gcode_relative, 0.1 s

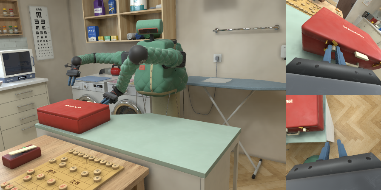R 525 -524 1001, 50 9 -86, 18 -98 1, 25. L 598 -108 895, 94 -8 -33, 1 -97 24, 14. Base. Camera 1809 1148 1375, -78 -57 -24, -58 81 -5

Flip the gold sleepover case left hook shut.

T2 G91 G1 X0.1 Y2.1 Z1.2 A-3.2 B0.2 C-0.2 S11.2
